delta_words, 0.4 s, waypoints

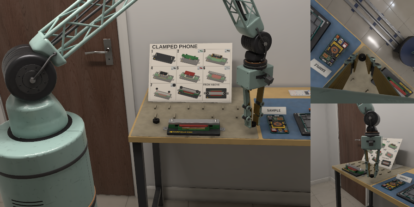R 359 739 1369, 1 100 0, -90 1 -43, 30. Base. Camera 801, -3 42 91, 100 6 0

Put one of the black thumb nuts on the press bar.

R left 55 up 25 away 18 tipnear 1 ccw 36 close 8 B500500500
